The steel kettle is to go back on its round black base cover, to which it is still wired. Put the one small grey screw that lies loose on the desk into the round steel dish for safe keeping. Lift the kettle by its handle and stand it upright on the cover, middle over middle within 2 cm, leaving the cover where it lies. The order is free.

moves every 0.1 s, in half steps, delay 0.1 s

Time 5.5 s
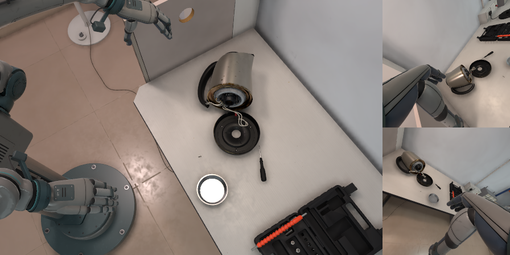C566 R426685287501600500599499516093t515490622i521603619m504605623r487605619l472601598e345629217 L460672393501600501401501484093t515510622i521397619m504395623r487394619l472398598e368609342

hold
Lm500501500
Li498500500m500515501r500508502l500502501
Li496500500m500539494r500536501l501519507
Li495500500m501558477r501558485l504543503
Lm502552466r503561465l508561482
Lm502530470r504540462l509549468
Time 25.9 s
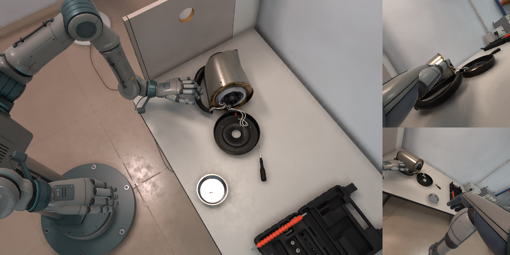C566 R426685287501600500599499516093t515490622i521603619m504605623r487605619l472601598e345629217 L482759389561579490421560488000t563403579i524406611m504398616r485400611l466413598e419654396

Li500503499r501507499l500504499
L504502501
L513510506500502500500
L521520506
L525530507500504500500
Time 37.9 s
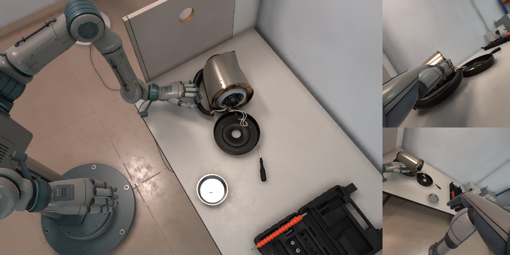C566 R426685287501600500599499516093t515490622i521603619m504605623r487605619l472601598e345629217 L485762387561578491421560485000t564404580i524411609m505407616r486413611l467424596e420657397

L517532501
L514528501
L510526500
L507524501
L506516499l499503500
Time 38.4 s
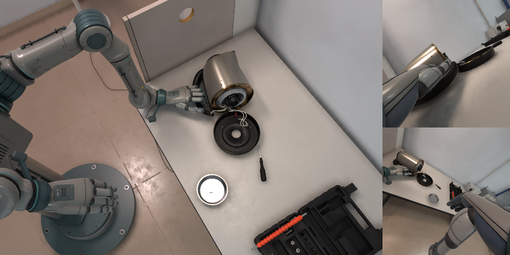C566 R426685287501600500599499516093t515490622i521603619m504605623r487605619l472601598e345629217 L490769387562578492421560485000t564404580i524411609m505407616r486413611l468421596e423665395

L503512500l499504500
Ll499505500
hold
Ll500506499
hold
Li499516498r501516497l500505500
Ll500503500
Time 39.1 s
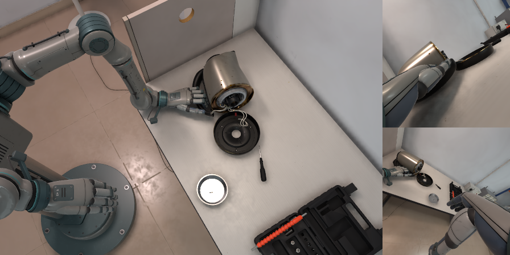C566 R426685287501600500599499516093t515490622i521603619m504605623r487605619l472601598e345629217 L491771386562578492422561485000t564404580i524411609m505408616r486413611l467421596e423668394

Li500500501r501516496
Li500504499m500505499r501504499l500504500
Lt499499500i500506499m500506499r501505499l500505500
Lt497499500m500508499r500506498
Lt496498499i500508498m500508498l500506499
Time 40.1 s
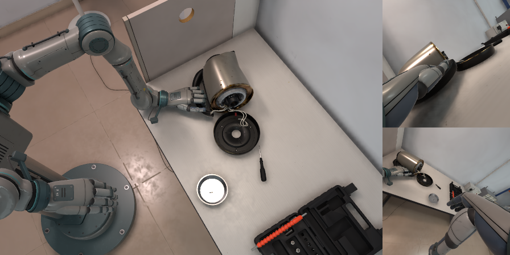C566 R426685287501600500599499516093t515490622i521603619m504605623r487605619l472601598e345629217 L491771386563578492422561485000t558401579i523419609m505424613r487428606l468425596e423668394

L502508501m500505498
L502508501
L503506503m500505498
Lm499505498
L506506502r500504498
Lm499505498
L506508502m500505497r500504498
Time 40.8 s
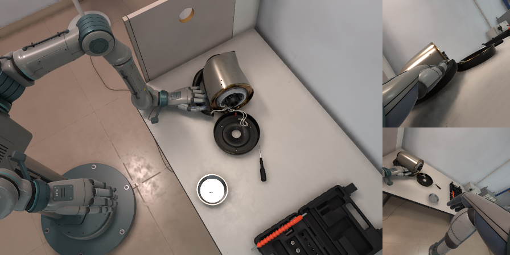C566 R426685287501600500599499516093t515490622i521603619m504605623r487605619l472601598e345629217 L492770387564577493423562485000t554400578i523420609m505429611r488430606l468426596e423668394

L506508502
L507508504m500505497
Lr500504498
L506508502
L506508502
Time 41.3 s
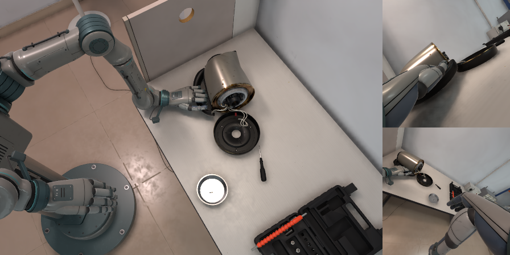C566 R426685287501600500599499516093t515490622i521603619m504605623r487605619l472601598e345629217 L493770387564576493423563485000t554400578i523421608m505430610r488431605l468427596e423668394

L506506502
hold
L504508501m499505497
Lr500504498
hold
hold
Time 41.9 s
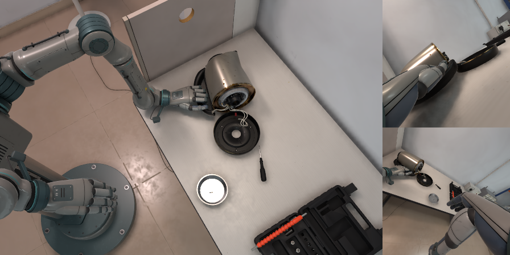C566 R426685287501600500599499516093t515490622i521603619m504605623r487605619l472601598e345629217 L493770387564576493424563485000t554400578i523422608m505431609r487432605l468427595e423668394

L503506503
L505504504
L505502504
L503500503
L503498503i500505498m500505497r500504498
L505496504l500502500
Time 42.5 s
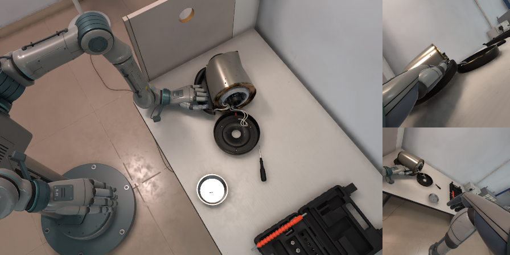C566 R426685287501600500599499516093t515490622i521603619m504605623r487605619l472601598e345629217 L494769388563577493423562485000t554400578i523423608m505433609r487433604l468428595e423667394

L505494504
L503494503i500505498m500504497r501504498l500502500e491488514
L502492501m500504497e494486508
L503490503m500504497l500502499e495488506
L502492501i499505498m500504497r500504498
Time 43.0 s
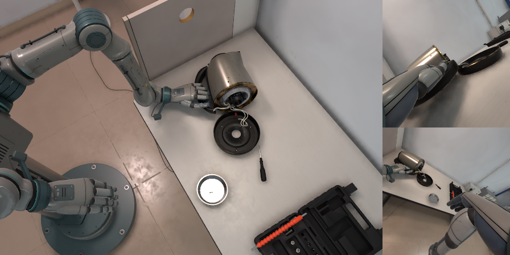C566 R426685287501600500599499516093t515490622i521603619m504605623r487605619l472601598e345629217 L495767388562578492422561485000t554400578i523425606m505436607r488435603l468430595e422664396

L502492501500500503500m500504497l500502499
L502492501i500505498m500504497r500504498l500502499
L503492500m500504497
L500494500i500505498m500504497r500504498l501502499
L500494500m500504497
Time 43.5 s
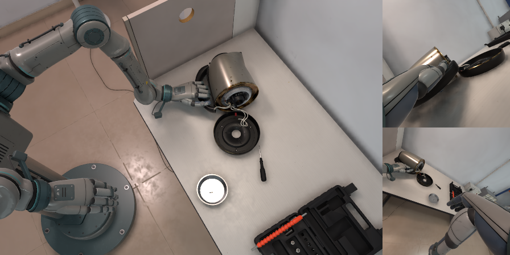C566 R426685287501600500599499516093t515490622i521603619m504605623r487605619l472601598e346629217 L496764389562578492422560485000t554400578i523429605m505439606r488438602l468432594e421662396

L502492501m500504497r500503498l500502499
L502492501i500504498m500504497r500503498
L502492501i500504498m500504497r500503497l500502499
L502492501i500504498m500504497r500503497
L504492501i500504498m500504496r500503497l501502499
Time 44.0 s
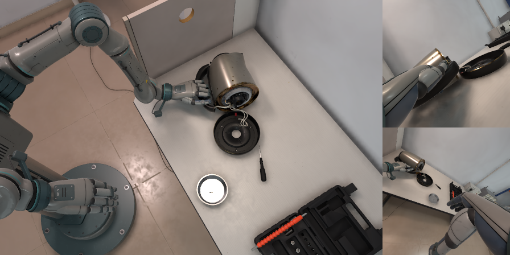C566 R426685287501600500599499516093t515490622i521603619m504605623r487605619l472601598e346629217 L496762389562578492422560485000t554400578i522432604m505442604r488441600l469434593e421660397

L504492501i500504498
L504492501i500504498m500504496r501503497l500502499
L502492501i500504497r501503497l500502499
L502492501i500504497m500504496
L502492501r500503497l500502499
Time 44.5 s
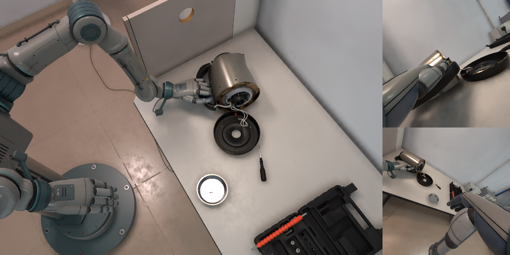C566 R426685287501600500599499516093t515490622i521603619m504605623r487605619l472601598e346629217 L497760389562578492422560485000t554400578i523435602m505445602r489444598l469437592e420659397

L502492501i499504497m500503496
L502492501m500503496r500503497l500502499
L502492501i500504497m500503496r500503497
L502492501m500503496l500502499
L502492501i500504497m500503496r500503497
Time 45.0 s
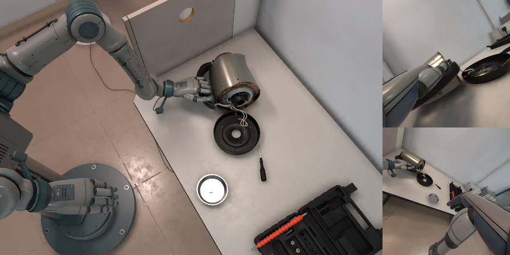C566 R426685287501600500599499516093t515490622i521603619m504605623r487605619l472601598e346629217 L498758390562578492422560485000t554400577i522438600m505448599r489446596l469439590e419657397

L504490501i500504497m500503496r500503497l500502499
L504490501m500503496r500503497
L503490503i500504497m500503496l501502499
L503492503m500503496r500503497
L503492503m500503496
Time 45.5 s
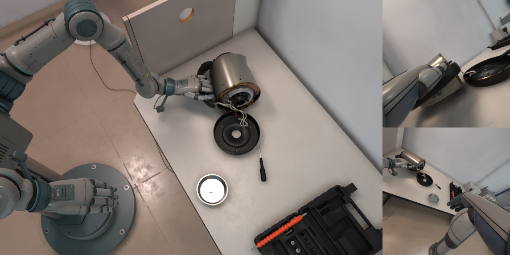C566 R426685287501600500599499516093t515490622i521603619m504605623r487605619l472601598e345629217 L499756390562578492422560485000t554400577i522441597m505451596r489449593l470442589e419655397

L503490503i500503497m500503496r500502497l500502499
L503490503i500503497m500503496r500502497
L504490501t501500501i500503497m500503496r500502497
L504490501t504501502i500503497m500503496r500502497l500502499
L505488504t507503502i499503497m500503496r500502497
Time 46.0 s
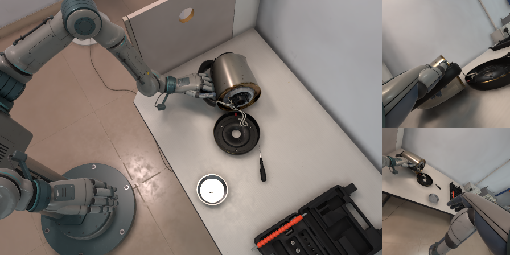C566 R426685287501600500599499516093t515490622i521603619m504605623r487605619l472601598e346629217 L500754391562578492422560485000t555400578i522444595m505454593r488451591l470444588e418654398

L505488504t508504502i499503497m500502496r500502497
L505490504i500503497m500502496r500502497l500502499
L503490503i500503497m500502496r500502497
L505490504i500503497m500502496r500502497
L506490502i500503497m500502496r500502497l501501499
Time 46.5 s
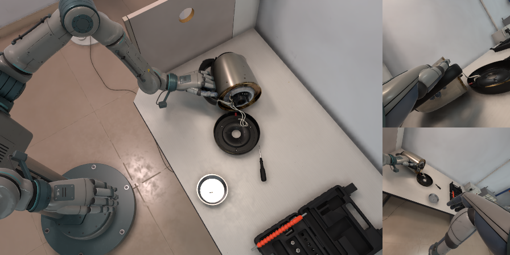C566 R426685287501600500599499516093t515490622i521603619m504605623r487605619l472601598e346629217 L502751392562578492422560484000t563403579i522447593m505457590r488453588l470446587e417652398

L506488502i500503497m500502496r500502497l501501499
L505488504i500503497m500502496r500502497
L505490504i500503496m500502496r500502497l500502499
L506490502m500502496r500502497
L504492501i500503496m500502496r500502497l500502499
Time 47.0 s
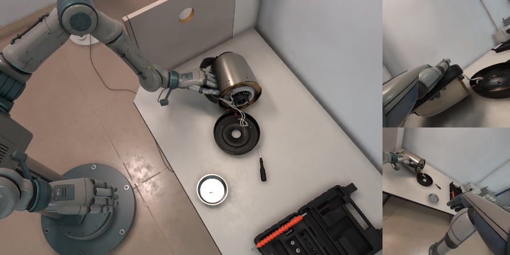C566 R426685287501600500599499516093t515490622i521603619m504605623r487605619l472601598e346629217 L503749392561578492421560485000t563403579i522450590m505459587r488456585l471448585e416651398

Lm500502495r500502497
Li500502496r500502497l500501499
Li500502496m500502495r500502497l500501499
Li500502496r500501497l500501499
L502496501r500501497l500501499
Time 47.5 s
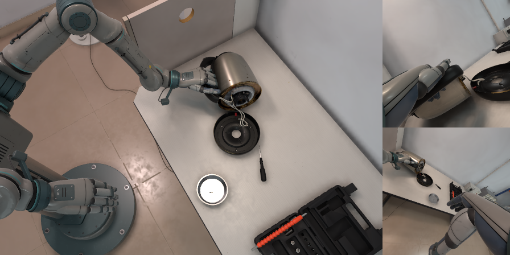C566 R426685287501600500599499516093t515490622i521603619m504605623r487605619l472601598e346629217 L504748393562578492422560484000t563403579i522452588m505461584r488458582l471450584e416650398

L503494503i500502497
L506492502m500501497l500501499
L506490502m500500498l500501499
L507488504
L507488504m500500498l500501499
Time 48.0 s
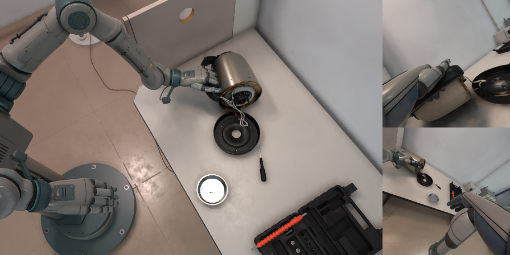C566 R426685287501600500599499516093t515490622i521603619m504605623r487605619l472601598e346629217 L505746393562578492422560484000t563403579i522453587m505462583r488459581l471451583e416650398

L506490502i500502497m500500497r500501498l500501499
L506490502l500502499
L507488504i500502496m500501495r500501497l500501499
L507488504i500502496r500501497l500501499
L507490504r500501497l501501499
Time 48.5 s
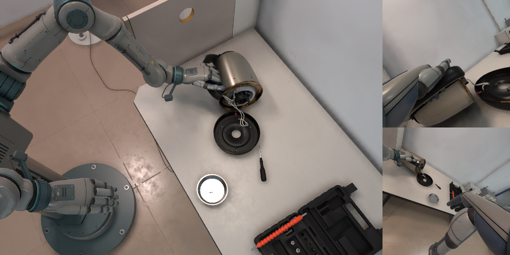C566 R426685287501600500599499516093t515490622i521603619m504605623r487605619l472601598e346629217 L508743394562578492422560484000t564403579i522455585m505462581r489460579l471453581e415649398

L507490504i500502496m500501495r500501497l500501499
L507490504r500501496l500501499
L507492504i500502496l500501498
L506492502m500501495
L506490502i500502496r500501496
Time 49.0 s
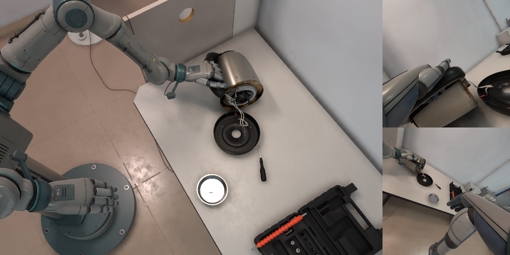C566 R426685287501600500599499516093t515490622i521603619m504605623r487605619l472601598e346629217 L510741395562578492422560485000t564403579i521457583m505464579r489461577l472455579e415648398

L507490504l500501498
L507490504i500502496m500501495
L507492504r500501496
L507492504i500501496l500501498
L507492504i500501496m500501495
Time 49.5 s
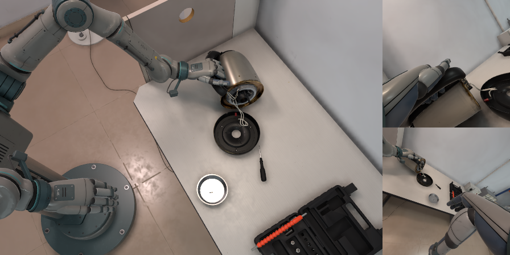C566 R426685287501600500599499516093t515490622i521603619m504605623r487605619l472601598e346629217 L512739396562578492422560484000t564403579i521459581m505465576r489463575l472456577e415647398

L510490503r500501496
L512486505i500501496m500500495l500501498
L510486503i500501496m500500495
L510484503r500501496
L513484503i500501496m500500495l500501498
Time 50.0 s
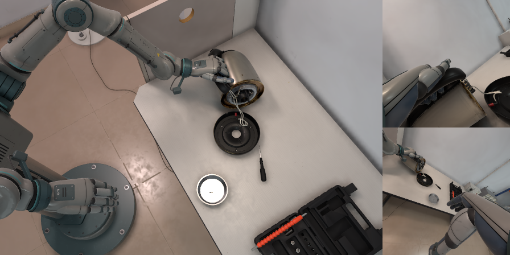C566 R426685287501600500599499516093t515490622i521603619m504605623r487605619l472601598e346629217 L515737397561578492421560485000t564404579i521460579m505466573r489465573l472457574e415647398

L515484504
L512484505i500501496r500500496
L513482506m500500495r500500496l500501498
L516482505i500501496
L516482505r500500496
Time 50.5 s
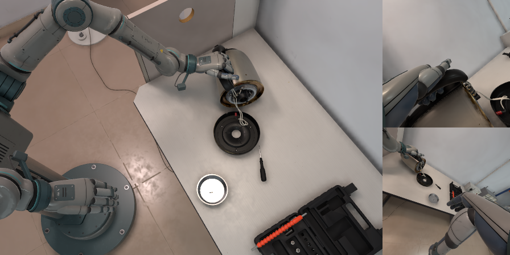C566 R426685287501600500599499516093t515490622i521603619m504605623r487605619l472601598e345629217 L519733398561579492421560485000t565404579i521461577m505467570r489466571l472458573e415647398

L516482505i501501496m500500495r500500496
L516482505
L516482505i500501496r500500496
L516484505i500501496m500500495
L518484507r500500496
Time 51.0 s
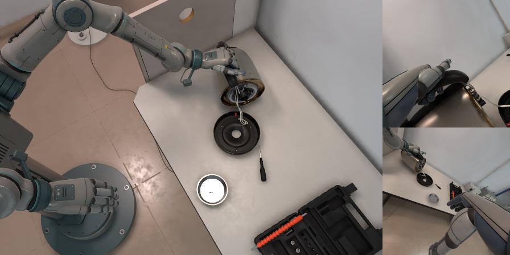C566 R426685287501600500599499516093t515490622i521603619m504605623r487605619l472601598e346629217 L524730400561579492421560485000t565404579i521463575m505469567r489468569l472459572e415647398

L516486505i500501496l500501498
L515486504m500500495r500500496
Li500500496
Li500500495r500500496
L498494499m500499495
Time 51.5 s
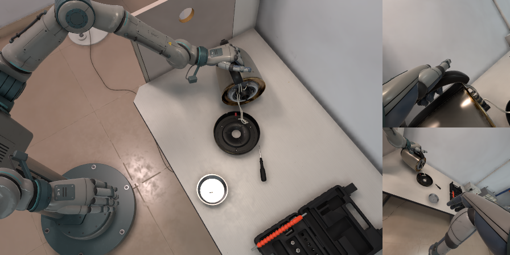C566 R427685287501600500599499516093t515490622i521603619m504605623r487605619l472601598e345629217 L528728401561579492421560485000t564404579i521464573m505470564r489469567l472460572e415649398

L500494500i500500495
Lr500500496
L498494499i501500495m500499495
L497488495506502499500
L495478488511506496500r499500496
